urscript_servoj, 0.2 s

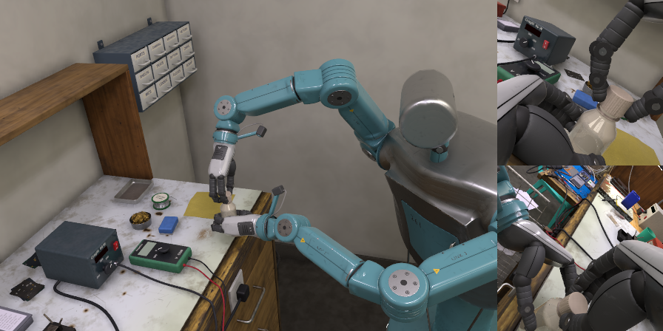R joints 170 -13 142 89 -110 -69 -92, 640 -268 118, -1 0 -100, 77 64 0, 18, tips 14 29 124, 21 63 125, 4 61 125. L joints 99 -4 -77 73 37 -30 114, 643 -267 56, -9 -94 -34, -100 10 0, 34, tips 15 -20 124, 21 -69 125, 4 -70 125. Torso joints 54. Camera 962 690 772, -33 -81 -49, -90 42 -9
servoj([2.9669, -0.2253, 2.4867, 1.5554, -1.9187, -1.2000, -1.6070]) # right
rq_move(207) # right
set_thumb([0.014, 0.029, 0.124]) # right
set_index([0.021, 0.063, 0.125]) # right
set_middle([0.004, 0.061, 0.125]) # right
servoj([1.7349, -0.0779, -1.3447, 1.2684, 0.6430, -0.5213, 1.9901]) # left
rq_move(164) # left
set_thumb([0.015, -0.020, 0.124]) # left
set_index([0.021, -0.069, 0.125]) # left
set_middle([0.004, -0.070, 0.125]) # left
set_torso([0.054])

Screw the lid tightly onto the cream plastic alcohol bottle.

servoj([2.9693, -0.3845, 2.3968, 1.6853, -1.7886, -1.0896, -1.4127]) # right
rq_move(246) # right
set_thumb([0.019, 0.058, 0.113]) # right
set_index([0.020, 0.046, 0.118]) # right
set_middle([0.004, 0.053, 0.121]) # right
servoj([1.7318, -0.0813, -1.3457, 1.2646, 0.6383, -0.5226, 1.9913]) # left
rq_move(203) # left
set_thumb([0.016, -0.051, 0.114]) # left
set_index([0.020, -0.049, 0.118]) # left
set_middle([0.004, -0.058, 0.122]) # left
